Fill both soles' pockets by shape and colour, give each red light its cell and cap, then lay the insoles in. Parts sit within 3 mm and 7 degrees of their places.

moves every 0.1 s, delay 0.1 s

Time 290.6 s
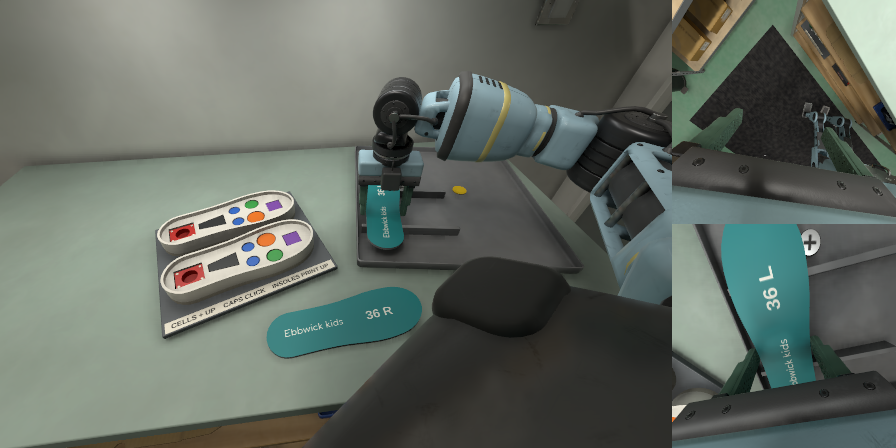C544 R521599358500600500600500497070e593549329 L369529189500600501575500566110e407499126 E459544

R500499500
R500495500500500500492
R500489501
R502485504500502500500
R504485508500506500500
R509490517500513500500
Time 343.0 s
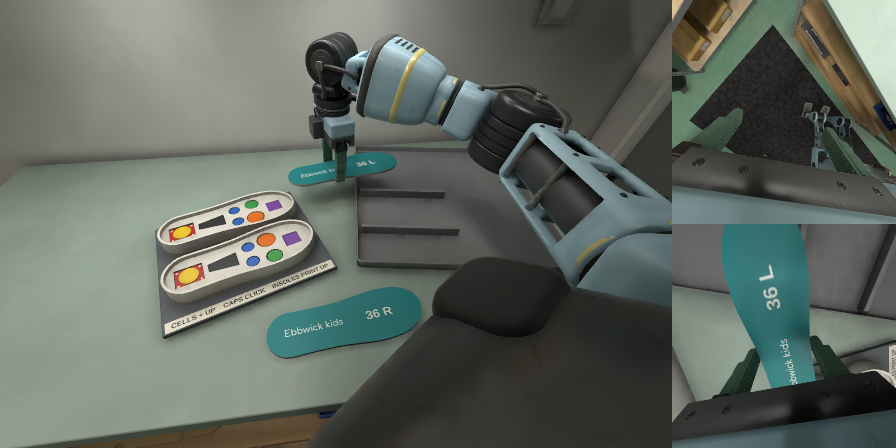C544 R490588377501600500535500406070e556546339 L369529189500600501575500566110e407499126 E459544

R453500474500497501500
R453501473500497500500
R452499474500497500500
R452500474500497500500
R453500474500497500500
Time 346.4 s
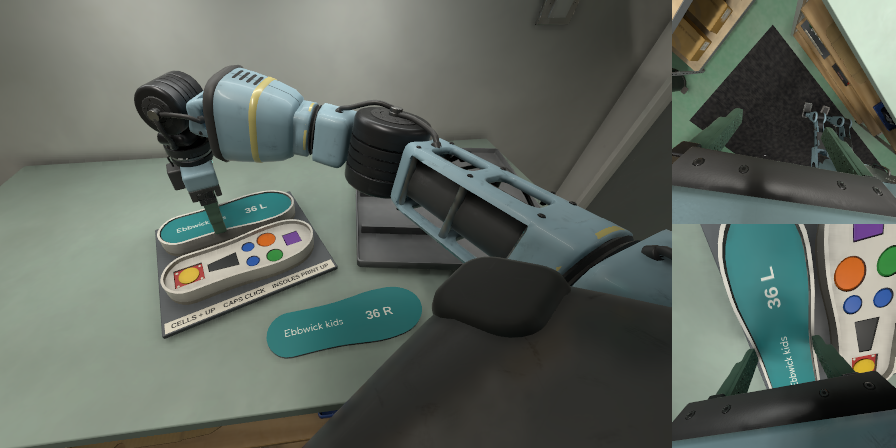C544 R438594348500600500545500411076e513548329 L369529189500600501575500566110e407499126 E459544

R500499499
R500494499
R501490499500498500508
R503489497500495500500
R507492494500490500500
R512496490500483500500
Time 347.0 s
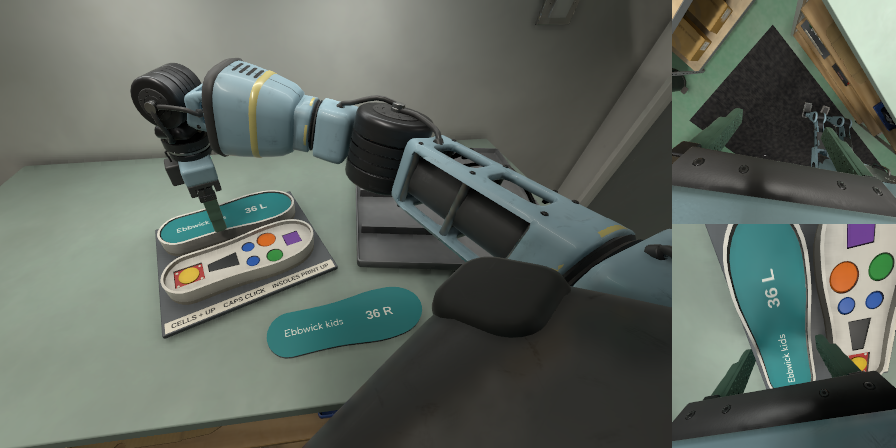C544 R439590346500600500550500413084e515546330 L369529189500600501575500566110e407499126 E459544

R518500486500475500500
R521501482500469500500
R523500480500466500500
R524500479499465499500
R524500479499465499500
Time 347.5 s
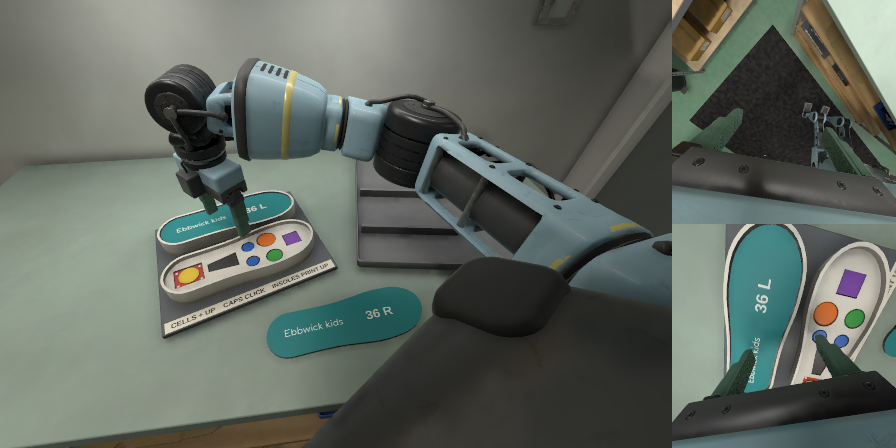C544 R450590338500600501587501450084e528548335 L369529189500600501575499566110e407499126 E459544

R524500480499465500500
R524500480499465500500
R524500479500465500500e522498505
R524500479500465500500
R524500480499465500500
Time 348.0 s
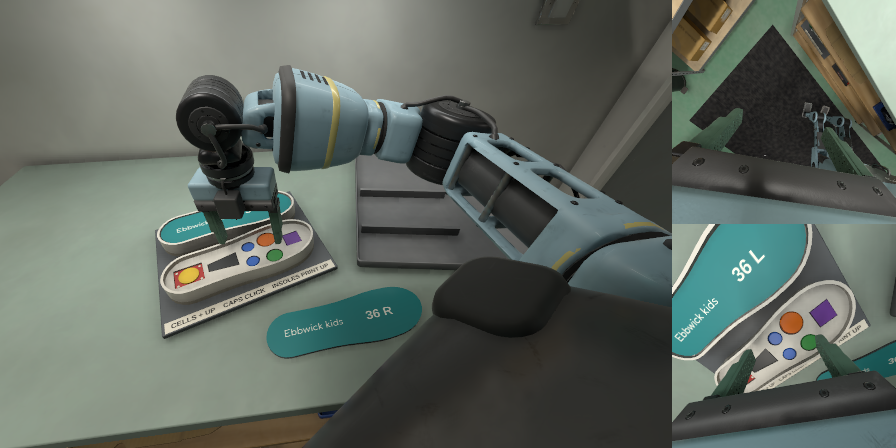C544 R463590327500600501599500514084e540548338 L369529189500600501575499566110e407499126 E459544

R523500480499465499500
R523500479499465500500
R524500479499465500500
R524500480500465500500
R524500480500465500500
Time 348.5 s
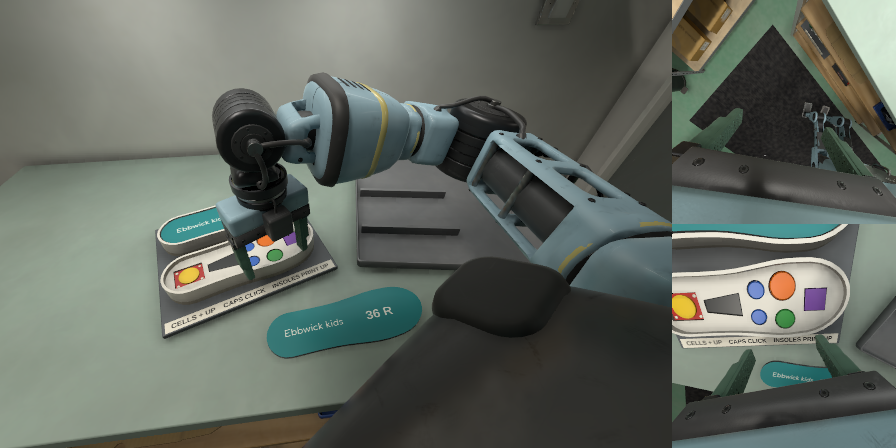C544 R476590316500600500570500571084e549549339 L369529189500600501575499566110e407499126 E459544

R524500479499465499500
R523500480499465499500e516498501
R523500480499465500500
R522500481500468500500
R520500483500472500500
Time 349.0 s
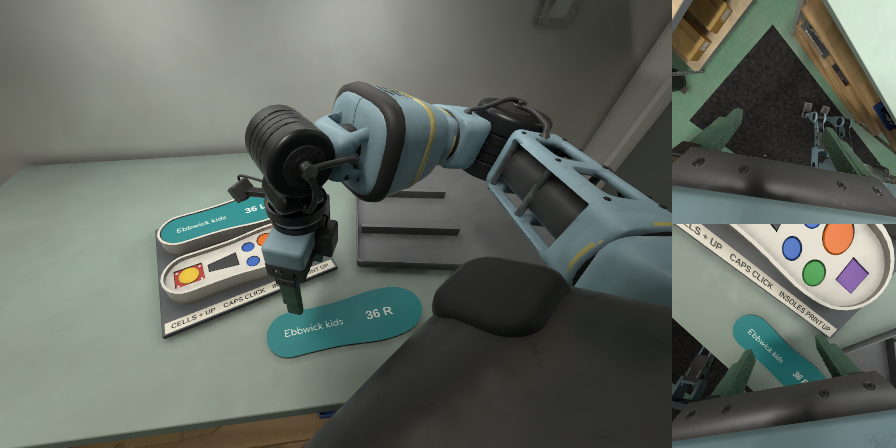C544 R488590305500600500512500599084e557549339 L369529189500600501575499566110e407499126 E459544

R516501486499477500500
R512502490499482500500
R507504493500488500500
R504506496500494499500
R501506499
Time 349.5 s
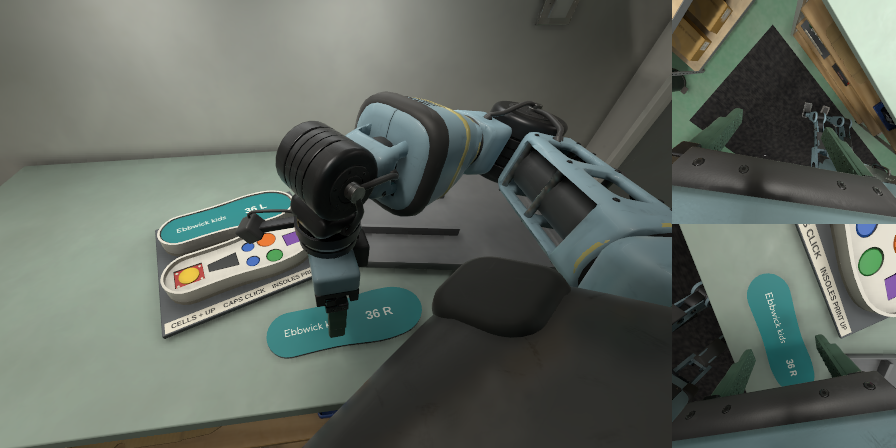C544 R495591299500600500478499597084e560550339 L369529189500600501575500566110e407499126 E459544

R500503500
hold
R500500500
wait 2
R500507499
R500515498500499500500
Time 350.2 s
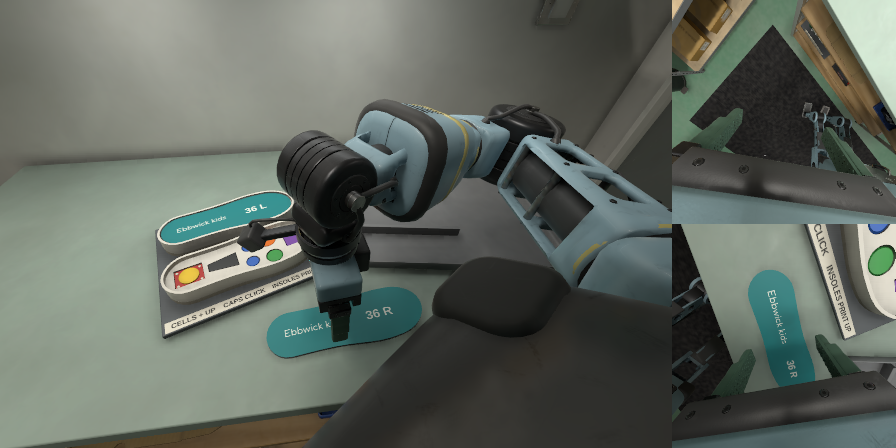C544 R495593299500600500477500597084e560551339 L369529189500600501575500566110e407499126 E459544

R499522497
R499523497e501509499
R500520498
R500514499
R500509499
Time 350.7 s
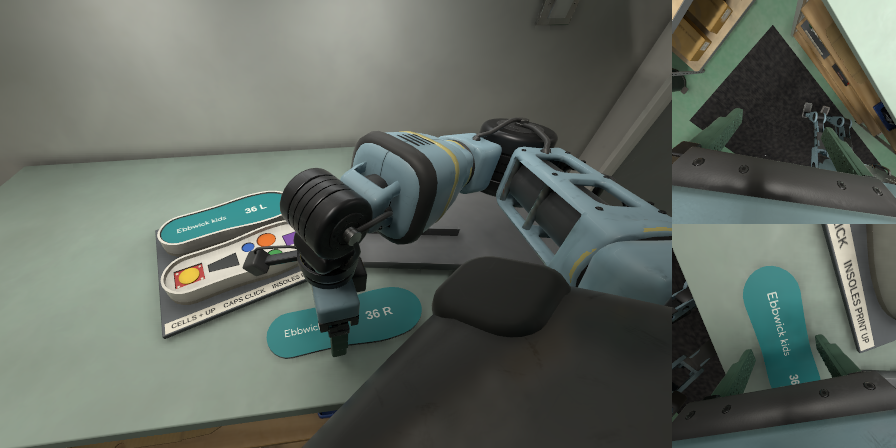C544 R495603298501600500476500597084e560556338 L369529189500600501575500566110e407499126 E459544

R500505500
hold
R500501500
R500501500500500500479
hold
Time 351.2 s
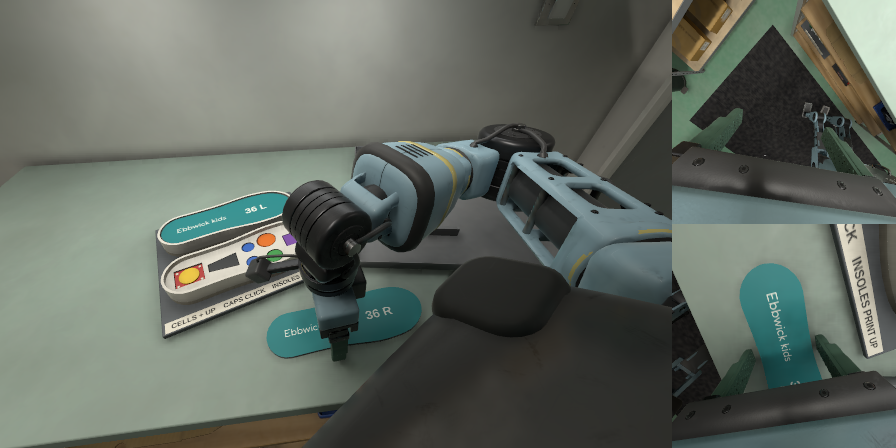C544 R495605298500600501476499597080e561557338 L369530189500600501575500566110e407499126 E459544

hold
hold
R500500499
R500494499499500500492
R500486500
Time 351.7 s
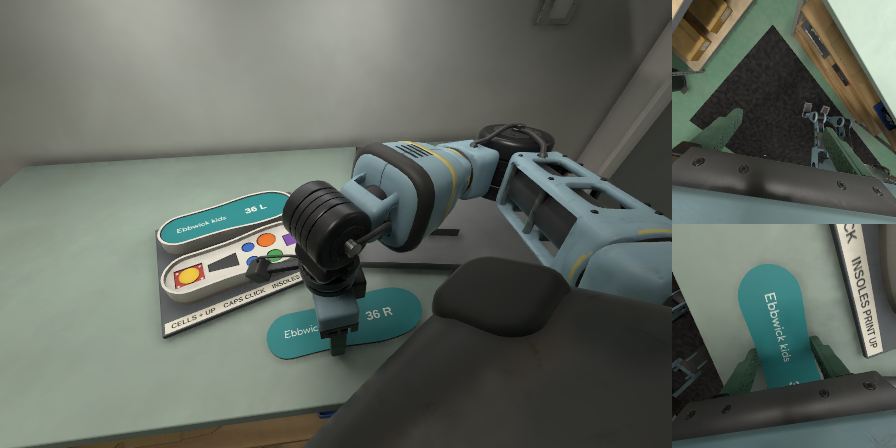C544 R495604298500600500476500597070e561557338 L369530189500600501575500566110e407499126 E459544

R499477501
R497471502500499500500
R490470505500498500500
R482473510500497500500
R472482517500496500500
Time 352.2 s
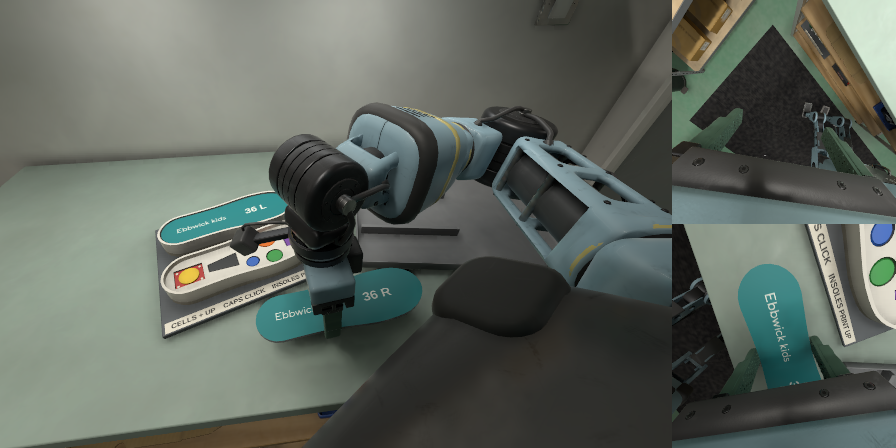C544 R491590300500600500474500597070e556550339 L369529189500600501575500566110e407499126 E459544

R463491523500495500500e474493500
R456498526500494500500e469495499
R453500527501493501500
R453501527501493501500
R456500527500493501500
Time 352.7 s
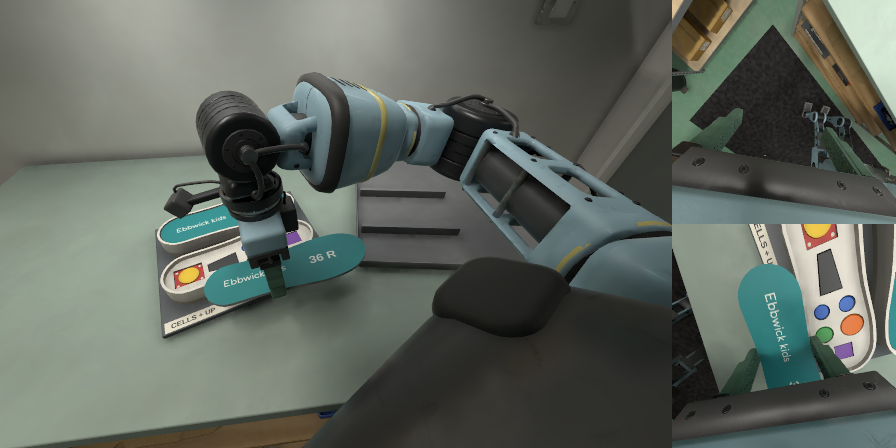C544 R468588313501600500463501593070e540548338 L369529189500600501575500566110e407499126 E459544

R461500524500494501500
R467500519501495501500
R475500514501496501500
R482501511501497500500
R490504507
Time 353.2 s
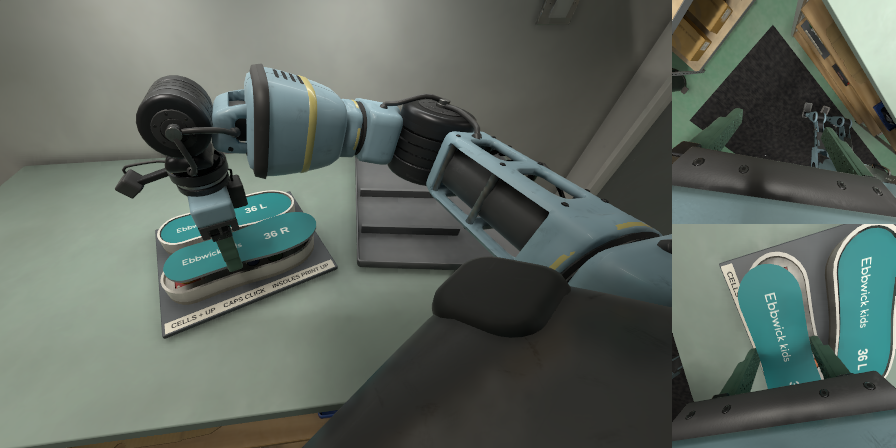C544 R452588322500600500455500589070e527547335 L369529189500600501575500566110e407499126 E459544

R495506503
R498509501
R500510500
R500507500
hold
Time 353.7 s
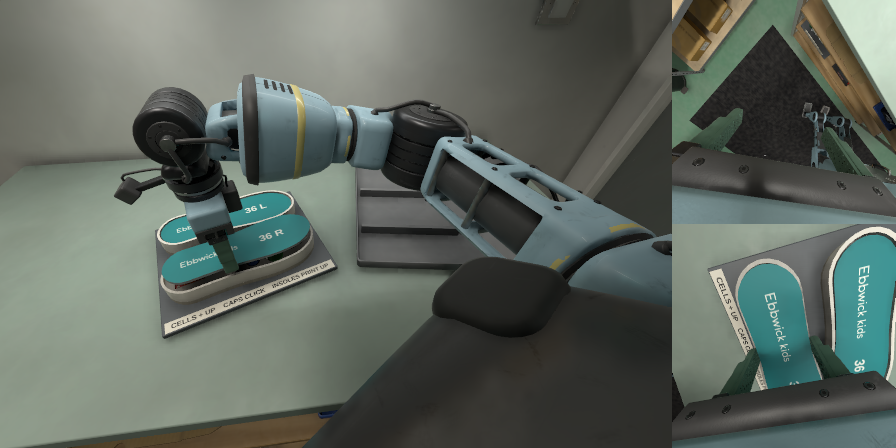C544 R451592323501600500455500589070e527549334 L369529189500600501575500566110e407499126 E459544

R500500500
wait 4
R500500499
R500501498
R499502498
R499502499
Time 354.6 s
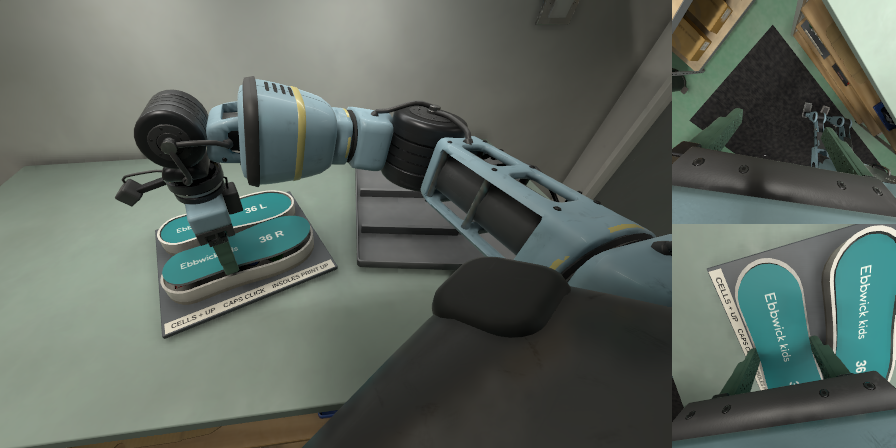C544 R451592323500600500455500589070e526549334 L369529189500600501575500566110e407499126 E459544

R500503499
R500503499
R500503500
R500503500
hold
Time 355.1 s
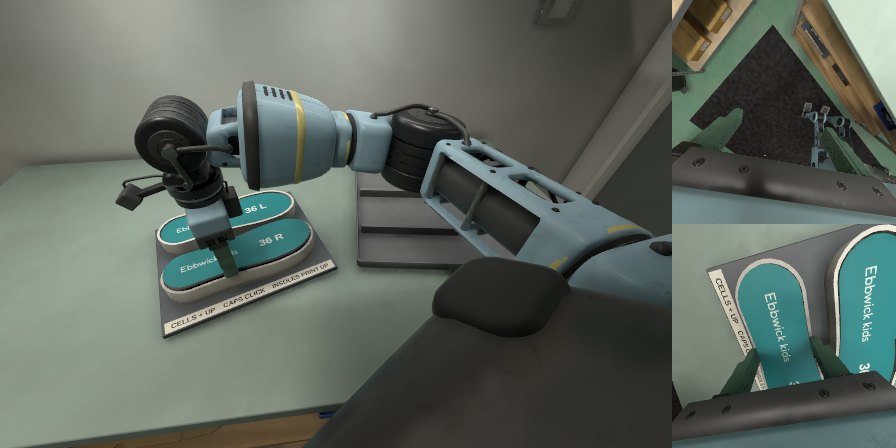C544 R451594322500600500455500589070e526550334 L369529189500600501575500566110e407499126 E459544

hold
R500501500500500500510
R500501500499500500506
hold
R500501501500500500500
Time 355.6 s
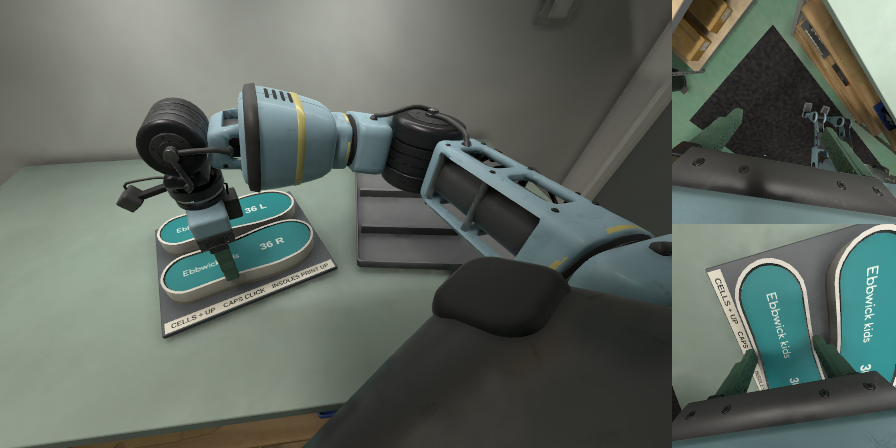C544 R451594322500600500455500589076e527550334 L369529189500600501575500566110e407499126 E459544

R500500501
R500495500
R500487500500500500514
R500476500
R498468502e496480499
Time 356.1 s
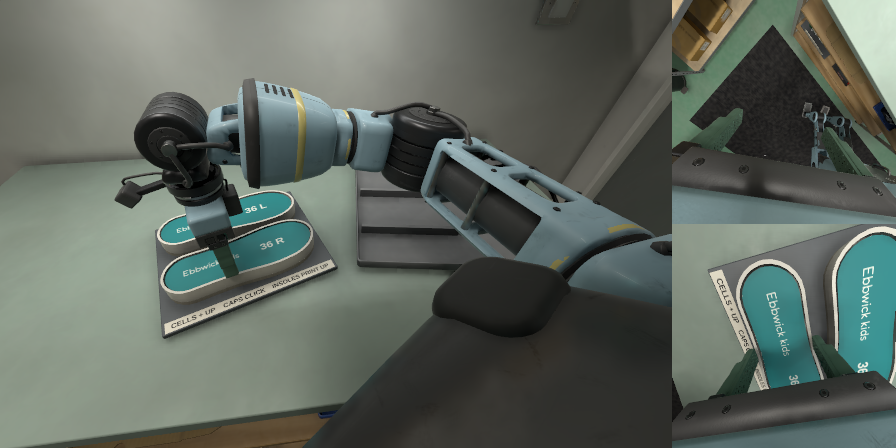C544 R451590322500600500455500589082e526548334 L369529189500600501575500566110e407499126 E459544

R494462507e495468498
R489458512e491464495
R485457517e486462491
R482458520e481467488
R485466517e483474488 Le500501500
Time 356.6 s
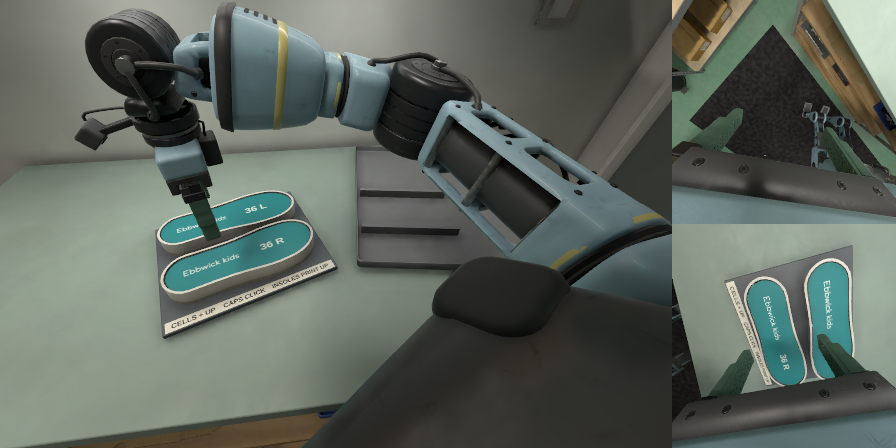C544 R445569328500600500455500589090e520530331 L369529189500600501575500566110e407499126 E459544

R489473512e487478489
R494483507e494482492
R498492503e498492497
R500499501e501500500
Re501499500
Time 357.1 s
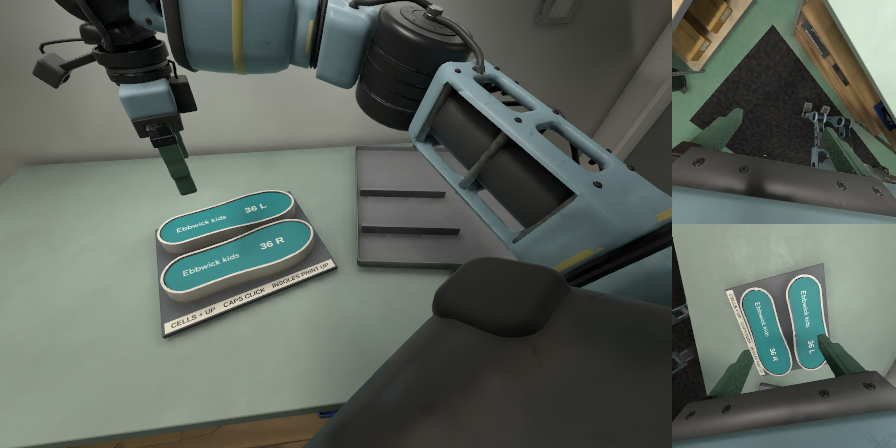C544 R441559333500600500455500589090e516523328 L369529189500600501575500566110e407499126 E459544

hold
hold
hold
hold
hold
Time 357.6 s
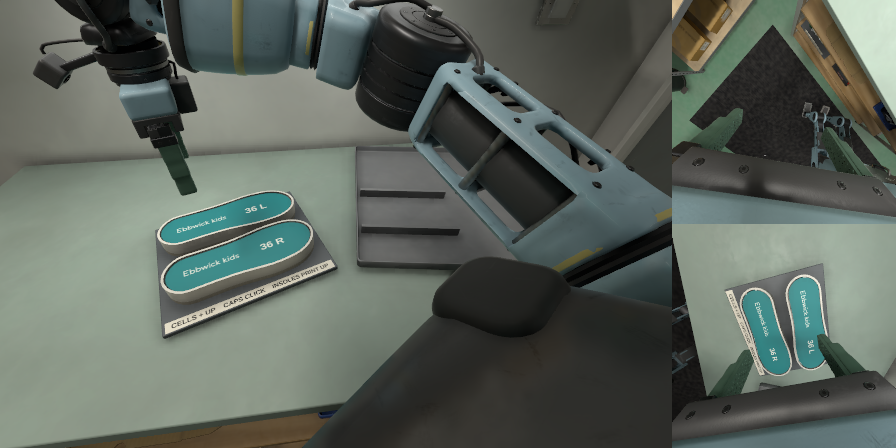C544 R441559333500600500455500589090e516523327 L369529189500600501575500566110e407499126 E459544

hold
hold
hold
hold
hold
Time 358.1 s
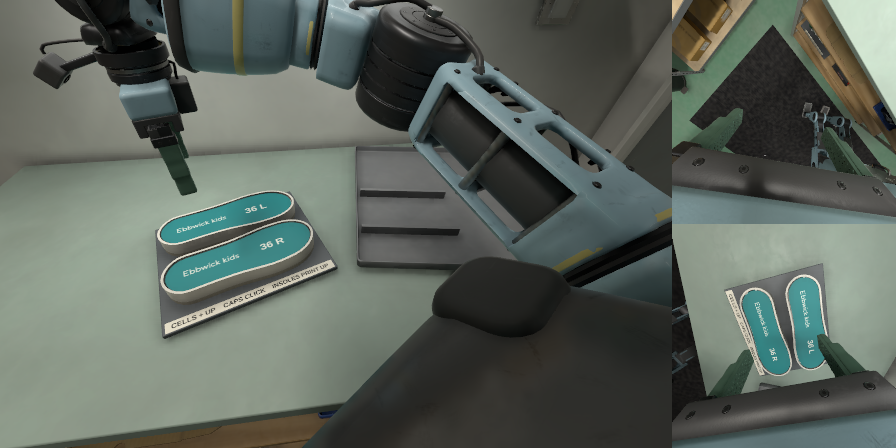C544 R441559333500600500455500589090e517523327 L369529189500600501575500566110e407499126 E459544

done
